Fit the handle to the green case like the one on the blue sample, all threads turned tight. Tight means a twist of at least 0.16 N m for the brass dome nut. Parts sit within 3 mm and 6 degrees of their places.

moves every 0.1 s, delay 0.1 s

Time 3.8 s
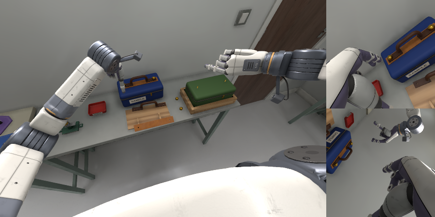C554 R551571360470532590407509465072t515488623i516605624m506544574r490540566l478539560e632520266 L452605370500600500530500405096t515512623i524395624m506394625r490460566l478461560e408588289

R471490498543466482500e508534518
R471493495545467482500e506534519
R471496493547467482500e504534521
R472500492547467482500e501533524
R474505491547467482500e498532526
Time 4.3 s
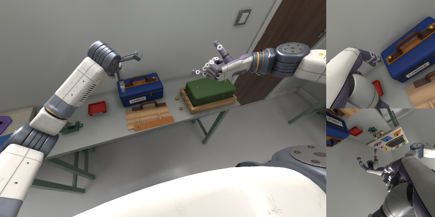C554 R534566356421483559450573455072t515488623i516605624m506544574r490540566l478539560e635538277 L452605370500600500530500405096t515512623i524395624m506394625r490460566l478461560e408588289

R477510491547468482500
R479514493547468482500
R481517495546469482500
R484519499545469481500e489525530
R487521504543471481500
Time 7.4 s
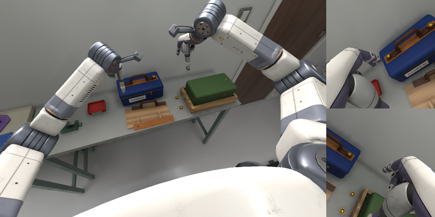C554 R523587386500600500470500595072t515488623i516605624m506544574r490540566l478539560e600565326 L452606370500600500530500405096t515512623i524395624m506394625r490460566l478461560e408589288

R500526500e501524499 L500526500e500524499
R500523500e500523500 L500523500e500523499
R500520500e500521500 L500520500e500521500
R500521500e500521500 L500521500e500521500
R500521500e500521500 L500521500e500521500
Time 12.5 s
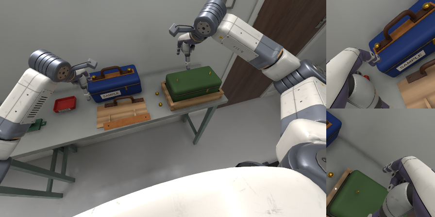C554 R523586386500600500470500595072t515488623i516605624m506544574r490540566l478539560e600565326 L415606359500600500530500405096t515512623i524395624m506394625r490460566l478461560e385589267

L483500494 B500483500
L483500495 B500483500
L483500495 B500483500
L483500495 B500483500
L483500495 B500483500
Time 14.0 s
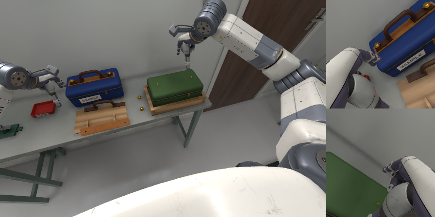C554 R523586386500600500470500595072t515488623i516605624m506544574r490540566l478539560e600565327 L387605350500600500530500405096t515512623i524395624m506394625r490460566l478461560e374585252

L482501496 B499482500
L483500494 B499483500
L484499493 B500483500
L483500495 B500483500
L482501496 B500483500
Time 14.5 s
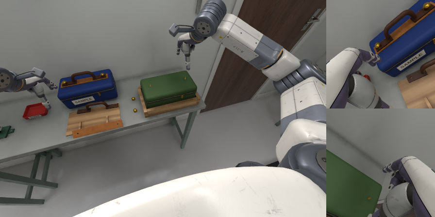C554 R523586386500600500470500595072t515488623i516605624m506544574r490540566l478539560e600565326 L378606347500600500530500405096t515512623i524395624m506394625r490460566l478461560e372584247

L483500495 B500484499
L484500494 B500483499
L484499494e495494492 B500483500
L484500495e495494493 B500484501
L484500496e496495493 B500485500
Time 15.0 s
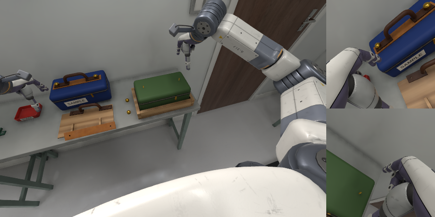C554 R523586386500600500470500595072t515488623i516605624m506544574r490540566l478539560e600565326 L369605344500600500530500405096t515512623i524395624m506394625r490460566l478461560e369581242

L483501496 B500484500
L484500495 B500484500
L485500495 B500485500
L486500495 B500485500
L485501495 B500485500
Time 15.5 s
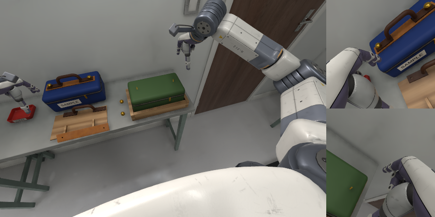C554 R523586386500600500470500595072t515488623i516605624m506544574r490540566l478539560e600565326 L361606342500600500530500405096t515512623i524395624m506394625r490460566l478461560e368579239

L485500496 B500486500
L486500496 B500486500
L486500496 B500487500
L487500496 B500487500
L487500496 B500487500
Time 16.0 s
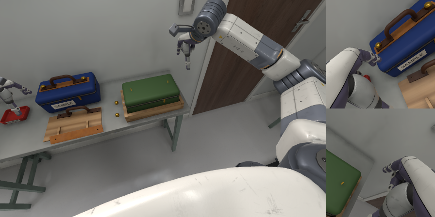C554 R523586386500600500470500595072t515488623i516605624m506544574r490540566l478539560e600565326 L353605340500600500530500405096t515512623i524395624m506394625r490460566l478461560e367578237

L487500496 B500487500
L488500496 B500488500
L489500496 B500489500
L489500496 B500489500
L489500497 B500489500
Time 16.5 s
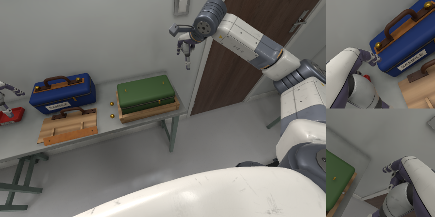C554 R523586386500600500470500595072t515488623i516605624m506544574r490540566l478539560e600565326 L347606338500600500530500405096t515512623i524395624m506394625r490460566l478461560e366577235

L489500497 B500489500
L490499497 B499490500
L491500497 B499491500
L491500497 B501491500
L491500498 B501492500
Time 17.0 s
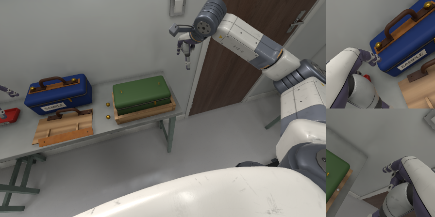C554 R523586386500600500470500595072t515488623i516605624m506544574r490540566l478539560e600565327 L342605336500600500530500405096t515512623i524395624m506394625r490460566l478461560e366577235

L492501499 B499492500
L493500497 B499493500
L494499496 B500493500
L493500497 B500494500
L494501499 B500494500
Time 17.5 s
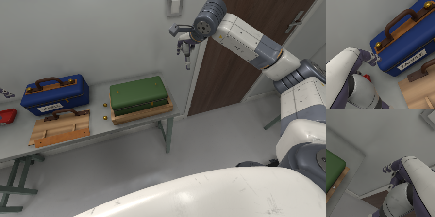C554 R523586386500600500470500595072t515488623i516605624m506544574r490540566l478539560e600565326 L338605335500600500530500405096t515512623i524395624m506394625r490460566l478461560e366576235

L495500499 B500495500
L495500499 B500495500
L495499498 B500496500
L496500499 B500497500
L497500499 B500497500
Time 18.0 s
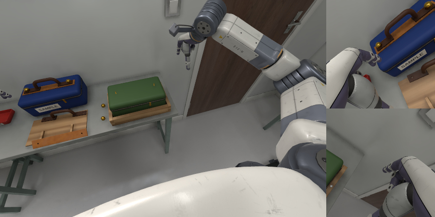C554 R523586386500600500470500595072t515488623i516605624m506544574r490540566l478539560e600565326 L336605334500600500530500405096t515512623i524395624m506394625r490460566l478461560e366576235

L497501500
B500498500
hold
L499500499
hold
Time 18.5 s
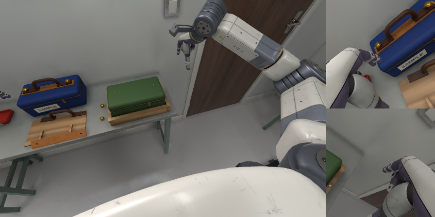C554 R523586386500600500470500595072t515488623i516605624m506544574r490540566l478539560e600565326 L335605334500600500530500405096t515512623i524395624m506394625r490460566l478461560e366576235

hold
hold
hold
L508508496502500501500t500497501i500504501m500503500
L517517491505500502500t500488501i500515501m500512500
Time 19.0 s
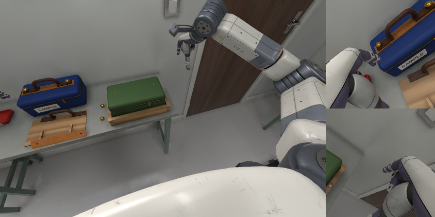C554 R523586386500600500470500595072t515488623i516605624m506544574r490540566l478539560e600565326 L336607333499600501530501405096t515512623i524396625m506394625r490460566l478461560e366576232

L526526484509500503500
L533531480511500503500t500487500i500511500m500512500
L538536479512501503500t500489500m500511500
L539537479512501503500t500494500i500505500m500505500
L539538479511501503500t500496500m500505500
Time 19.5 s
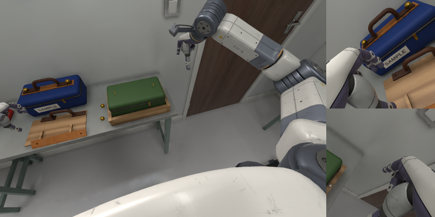C554 R523586386500600500470500595072t515488623i516605624m506544574r490540566l478539560e600565326 L353623324493598520529521407067t515494624i524412626m506412625r490460566l478461560e366574210

L540538480511501503500t500493500l501500499
L540538479512501503500t500499500i500499500m501500500l501500500
L536536479512501503500i500501500m501501500e532549467
L526528483509500502500i500501500
L517519489505500502500t500501500i500501500m500501500
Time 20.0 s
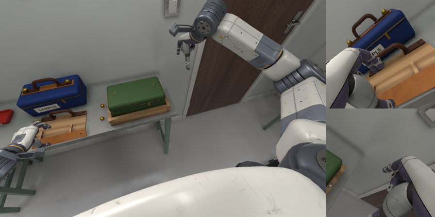C554 R523586386500600500470500595072t515488623i516605624m506544574r490540566l478539560e600565326 L372641315489591540526541413062t515492624i524415625m507414625r490460566l479461560e377590194

L508509495502500501500
hold
hold
hold
L499510505501500500500
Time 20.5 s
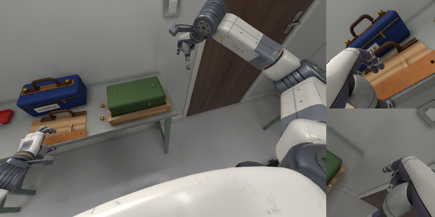C554 R523586386500600500470500595072t515488623i516605624m506544574r490540566l478539560e600565326 L374643314488590541526543413062t515492624i524415625m507414625r490460566l479461560e381594191

L498520510501501501500
L498522511501501501500
L498516508
L499511505
L499507503
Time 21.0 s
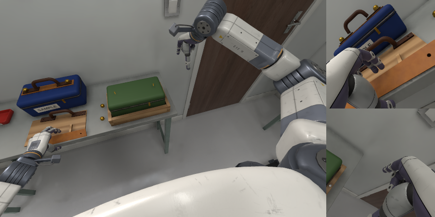C554 R523586386500600500470500595072t515488623i516605624m506544574r490540566l478539560e600565326 L373652318487590543524545414062t515492624i524415626m507414625r490460566l479461560e384601196

hold
L500501501
hold
hold
Lt500494500i500506500m500506500
Lt500488500i500512500m500512500
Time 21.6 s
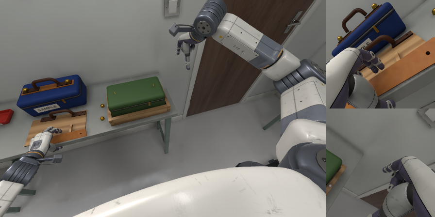C554 R523586386500600500470500595072t515488623i516605624m506544574r490540566l478539560e600565326 L373653319487590543525545414061t515491624i524416626m507415625r490460566l479461560e385602196

L500500499t500488500i500512500m500512500
Lt500489500i500511500m500512500
Lt500497500i500506500m500505500
Lt500501500i500501500m500500499
Lt500496499i499502499m500500499r500500499l500500499
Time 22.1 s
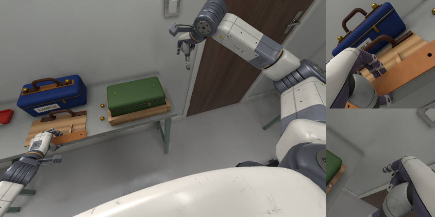C554 R523586386500600500470500595072t515488623i516605624m506544574r490540566l478539560e600565326 L373653318487590543525545414038t515482625i524429626m507428625r490460566l479461560e385602196

Lt501490498i499503499m500503499r500500497l500500497
Lt501489498i499504499m500504499
Lt501488498i500507499m500506499r500500497l501500497
Lr500500497l501499497
hold
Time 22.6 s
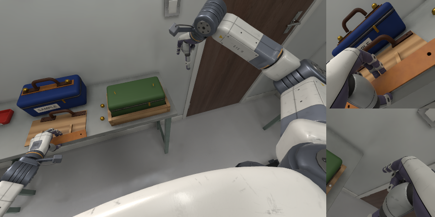C554 R523586386500600500470500595072t515488623i516605624m506544574r490540566l478539560e600565326 L373653318487590543525545414036t515480624i524429625m507429625r490460562l479461556e385602196

Lr500500497l500500498
Lr500499497l500500498
hold
L500499500r500499498l500499498
L500493501498500499500
L500486503497500499500
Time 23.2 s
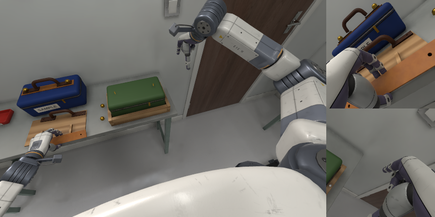C554 R523586386500600500470500595072t515488623i516605624m506544574r490540566l478539560e600565326 L373652318488590542525544413036t515480624i524429626m507429625r490459558l479459552e383601197

L502477507496500499500r500499499l500499499
L506471510494500498500
L516463514494500498500
L525460518495500499500r499499499
L530460520496500499500
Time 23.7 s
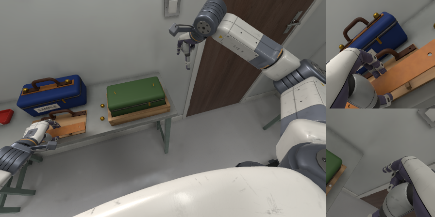C554 R523586386500600500470500595072t515488623i516605624m506544574r490540566l478539560e600565326 L379635324490594534526535410036t515480624i524429626m507429625r490458557l478458552e375592205

L530459521497500499500
L530459521497500498500
L530461521496500498500
L533463523496500499500
L536468525496500499500
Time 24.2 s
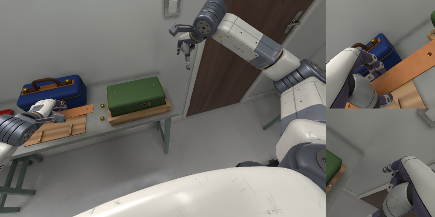C554 R523586386500600500470500595072t515488623i516605624m506544574r490540566l478539560e600565326 L395615335492596527527529408036t515480624i524429626m507429625r490458556l478458551e375597225

L540478528495500498500
L543488530495500498500
L544495531495500499500e526507556
L545498531495500499500e528504554
L545500531495499498500e531502552
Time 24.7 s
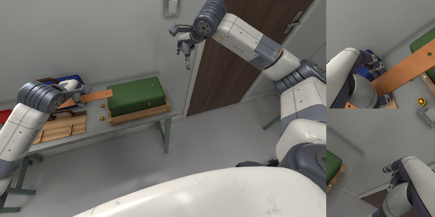C554 R523586386500600500470500595072t515488623i516605624m506544574r490540566l478539560e600565326 L418608351495598518528519406036t515480624i524429626m507429625r490458556l478458551e387602255

L545501531495499498500
L545499531495500498500
L545499531495500498500
L544500531495500498500
L545500531495500499500
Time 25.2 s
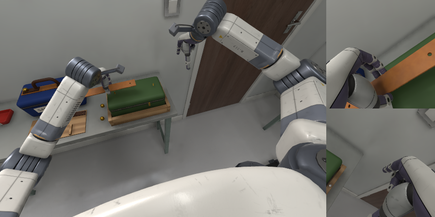C554 R523586386500600500470500595072t515488623i516605624m506544574r490540566l478539560e600564326 L442608367498600508529508405036t515480624i524429626m507429625r490458556l478458551e407600279

L544500530495500499500
L542500529495500498500
L533500522496500498500
L522499514498500499500t502489498i499506499m499506498r500499499l500500499
L509500506
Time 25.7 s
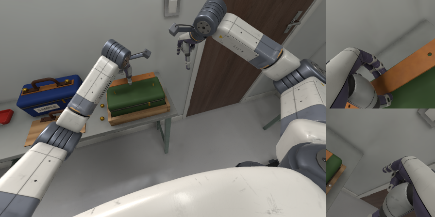C554 R523586386500600500470500595072t515488623i516605624m506544574r490540566l478539560e600564326 L461608380500600500529500404036t515480624i524429626m507429625r490458556l478458551e424593293

L502500502
hold
hold
L501509495500501500500e495504496
L503519491500503500500
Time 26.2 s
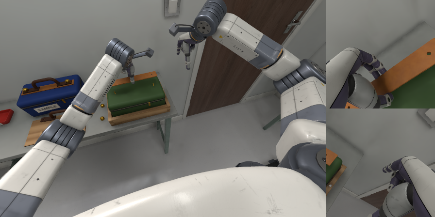C554 R523586386500600500470500595072t515488623i516605624m506544574r490540566l478539560e600565326 L462610380501600500529500404036t516480624i524429626m506430625r490457555l478458551e424593293

L502520492
L501515495500502500500
L500511498t500488498
L500510499
hold
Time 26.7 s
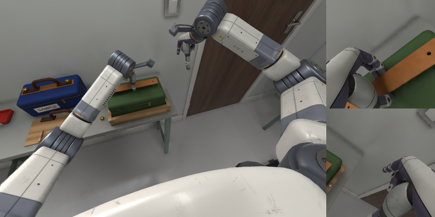C554 R523586386500600500470500595072t515488623i516605624m506544574r490540566l478539560e600565326 L463618377500600500526500403036t516480624i524429626m506430625r490457555l478458551e423598289

hold
hold
L500501501
hold
L500501500
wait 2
L500500500
L500498500t499489498
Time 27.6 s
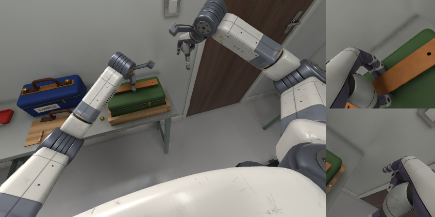C554 R523586386500600500470500595072t515488623i516605624m506544574r490540566l478539560e600565326 L463618377501600500526500403036t516480624i524429626m506430625r490457555l478458551e423598289

hold
hold
L502499497500499500500
L503499494
hold
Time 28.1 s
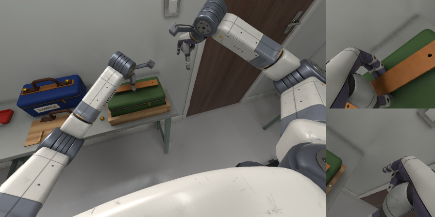C554 R523586386500600500470500595072t515488623i516605624m506544574r490540566l478539560e600565326 L463617376501600500526500404036t514480624i524429626m506430625r490457555l478458551e423598289

hold
hold
L500500500500498500500
L500500500500497500500t502489498
L501500500
hold
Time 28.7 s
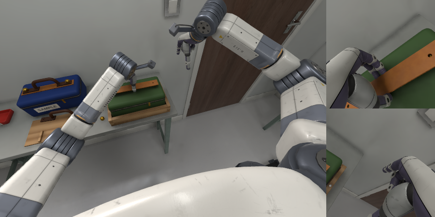C554 R523586386500600500470500595072t515488623i516605624m506544574r490540566l478539560e600565326 L463617376501600500529500404036t515480624i524429626m506430625r490457555l478458551e424598289

hold
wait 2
L500501500
L500502500
L500503500
hold
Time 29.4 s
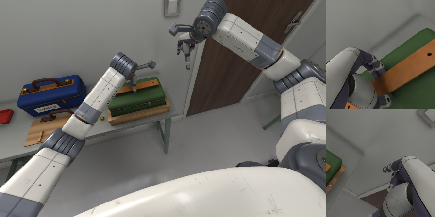C554 R523586386500600500470500595072t515488623i516605624m506544574r490540566l478539560e600565326 L463618376501600500529500404036t515480624i524429626m506430625r490457555l478458551e424598289

L500502500
L500502500
L500502500
L500502500
L499502500
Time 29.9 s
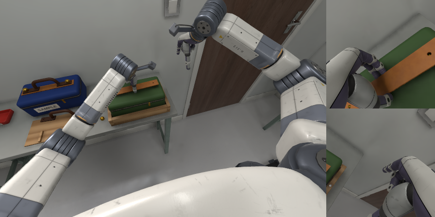C554 R523586386500600500470500595072t515488623i516605624m506544574r490540566l478539560e600565326 L464619376501600500529500404036t515480624i524429626m506430625r490457555l478458551e424599289

L499502500
L500502500
L500502500
L500502500
hold
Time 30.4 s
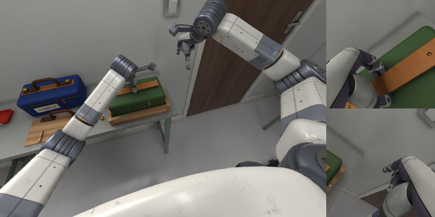C554 R523586386500600500470500595072t515488623i516605624m506544574r490540566l478539560e600565326 L463620376501600500529500404036t515480624i524430626m506430625r490457555l478458551e424599288

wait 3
L500500500t500494499i500503499m500503499
Lt500501500i500501500m500501500
Lt500502500i500498500m500498500
Lt500504500i500495500m500495500
Lt500504500i500494500m500495500
Lt500503500i500496500
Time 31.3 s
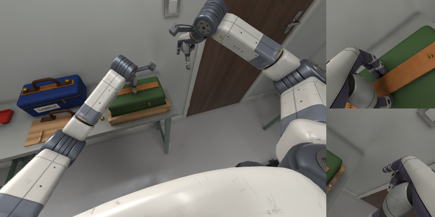C554 R523586386500600500470500595072t515488623i516605624m506544574r490540566l478539560e600565326 L463620376501600500529500404044t515484624i524425625m506425625r490457555l478458551e424599288

Lt500501500
hold
L500498500
L500495500
L500489500t500499500i500498500m500499500r500501502l500501501
L500483500m500498500r500502506l501502505
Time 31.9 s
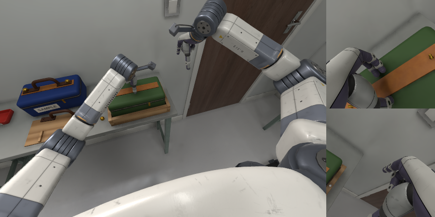C554 R523586386500600500470500595072t515488623i516605624m506544574r490540566l478539560e600565326 L463618376500600500529500404046t515485624i524424625m506424625r490457556l478459551e424598289

L495483498t500494500i500505500m500504500r500502510l501502509
L484491494501500501500i500505500
L470498489503500501500t500495500i500505500
L459501484504501501500t500496500i500504500m500504500
L453501481504501501500t500496500
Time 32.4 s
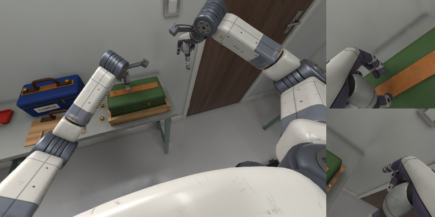C554 R523586386500600500470500595072t515488623i516605624m506544574r490540566l478539560e600565326 L452613372499600504528504404036t515479624i524428625m506428625r490459566l479461560e415600284

L453500481504501501500m500501500
L452500481504501501500m500501500e462504469
L452500481504501501500t500497500i500502500m500502500e462501467
L452500481504501501500t500499500i499500500m500501500
L452501481505501501500i500499500
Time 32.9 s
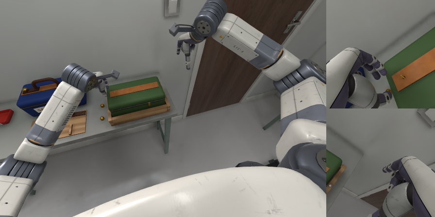C554 R523586386500600500470500595072t515488623i516605624m506544574r490540566l478539560e600565326 L427613362497599512527512404029t515475624i524431625m506431625r490459566l479461560e396602267

L451503483505501502500t500501500i500499500
L451505486504501502500
L451509490504501501500
L452514493504501501500
L452517496504501501500
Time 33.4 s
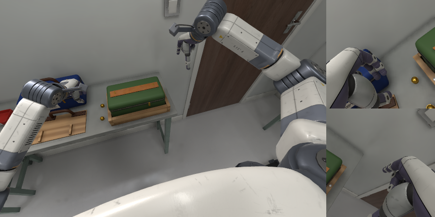C554 R523586386500600500470500595072t515488623i516605624m506544574r490540566l478539560e600565326 L401617355495598520524521405030t515476624i524430625m506431625r490459566l479461560e383601248

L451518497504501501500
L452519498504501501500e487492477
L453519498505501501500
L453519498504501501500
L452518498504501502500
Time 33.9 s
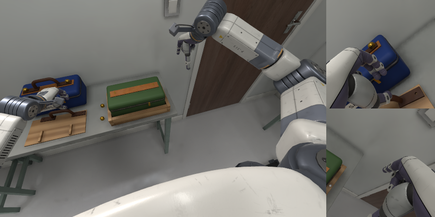C554 R523586386500600500470500595072t515488623i516605624m506544574r490540566l478539560e600565326 L375627354494596527522528406030t515476624i524430625m506431625r490459566l479461560e377597236

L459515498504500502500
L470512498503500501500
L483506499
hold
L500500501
